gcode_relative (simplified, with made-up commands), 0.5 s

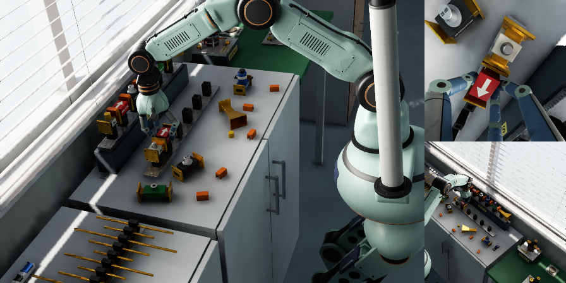R 573 137 70, -3 1 -100, 100 -1 -3, 20, tips 0 -42 146, 6 3 146, -5 3 146. Base. Camera -125 1326 1002, 33 -74 -58, -93 -35 -9

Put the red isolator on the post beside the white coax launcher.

G91 G1 X-0.9 Y0.3 Z-0.7 A0.0 B0.0 C0.0 S39.8
M100 (thumb) 0.0 -36.7 4.7
M100 (index) 27.1 14.9 16.1
M100 (middle) -27.1 16.4 16.5
